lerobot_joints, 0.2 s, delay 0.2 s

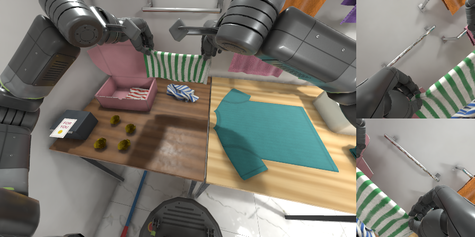R joints 106 24 -70 108 42 -90 68, 573 -15 1061, 43 6 -90, 89 13 44, 0, tips 15 41 123, 21 55 125, 4 54 124, -12 52 121, -27 52 109. L joints 91 49 -50 113 54 -76 41, 585 181 1060, 42 -11 -90, -87 24 -44, 0, tips 16 -45 123, 21 -59 124, 4 -58 125, -13 -59 121, -28 -58 110. Torso joints 177. Base. Head 8 42. Camera 161 13 1251, 61 10 -79, 14 -99 -2
{"right_j1.pos": 106.1, "right_j2.pos": 24.0, "right_j3.pos": -70.0, "right_j4.pos": 108.3, "right_j5.pos": 41.9, "right_j6.pos": -89.7, "right_j7.pos": 68.1, "right_grip.pos": 0, "right_thumb_x.pos": 15.2, "right_thumb_y.pos": 41.1, "right_thumb_z.pos": 123.2, "right_index_x.pos": 21.3, "right_index_y.pos": 54.6, "right_index_z.pos": 125.0, "right_middle_x.pos": 4.1, "right_middle_y.pos": 54.1, "right_middle_z.pos": 124.3, "right_ring_x.pos": -12.1, "right_ring_y.pos": 51.8, "right_ring_z.pos": 121.5, "right_little_x.pos": -27.4, "right_little_y.pos": 52.4, "right_little_z.pos": 109.4, "left_j1.pos": 90.9, "left_j2.pos": 48.9, "left_j3.pos": -50.1, "left_j4.pos": 112.8, "left_j5.pos": 53.9, "left_j6.pos": -75.7, "left_j7.pos": 40.5, "left_grip.pos": 0, "left_thumb_x.pos": 15.6, "left_thumb_y.pos": -45.1, "left_thumb_z.pos": 122.6, "left_index_x.pos": 20.6, "left_index_y.pos": -59.3, "left_index_z.pos": 124.4, "left_middle_x.pos": 4.2, "left_middle_y.pos": -58.0, "left_middle_z.pos": 124.6, "left_ring_x.pos": -12.9, "left_ring_y.pos": -59.4, "left_ring_z.pos": 121.3, "left_little_x.pos": -28.1, "left_little_y.pos": -57.6, "left_little_z.pos": 109.6, "t1.pos": 177.0, "forward.pos": 0.0, "left.pos": 0.0, "turn_left.pos": 0.0, "pan.pos": 8.0, "tilt.pos": 42.1}

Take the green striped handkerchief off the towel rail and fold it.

{"right_j1.pos": 100.8, "right_j2.pos": 25.6, "right_j3.pos": -73.4, "right_j4.pos": 114.0, "right_j5.pos": 42.0, "right_j6.pos": -90.5, "right_j7.pos": 72.3, "right_grip.pos": 0, "right_thumb_x.pos": 15.4, "right_thumb_y.pos": 45.2, "right_thumb_z.pos": 122.0, "right_index_x.pos": 21.0, "right_index_y.pos": 51.4, "right_index_z.pos": 123.9, "right_middle_x.pos": 3.7, "right_middle_y.pos": 53.8, "right_middle_z.pos": 124.6, "right_ring_x.pos": -12.1, "right_ring_y.pos": 52.2, "right_ring_z.pos": 121.5, "right_little_x.pos": -27.4, "right_little_y.pos": 52.3, "right_little_z.pos": 109.4, "left_j1.pos": 84.3, "left_j2.pos": 52.4, "left_j3.pos": -51.9, "left_j4.pos": 118.5, "left_j5.pos": 53.6, "left_j6.pos": -74.9, "left_j7.pos": 43.0, "left_grip.pos": 0, "left_thumb_x.pos": 15.4, "left_thumb_y.pos": -46.9, "left_thumb_z.pos": 122.1, "left_index_x.pos": 21.2, "left_index_y.pos": -57.7, "left_index_z.pos": 124.0, "left_middle_x.pos": 4.0, "left_middle_y.pos": -57.6, "left_middle_z.pos": 124.5, "left_ring_x.pos": -12.8, "left_ring_y.pos": -59.3, "left_ring_z.pos": 121.2, "left_little_x.pos": -28.0, "left_little_y.pos": -58.1, "left_little_z.pos": 109.6, "t1.pos": 177.7, "forward.pos": 0.1, "left.pos": 0.0, "turn_left.pos": 0.0, "pan.pos": 8.1, "tilt.pos": 42.1}
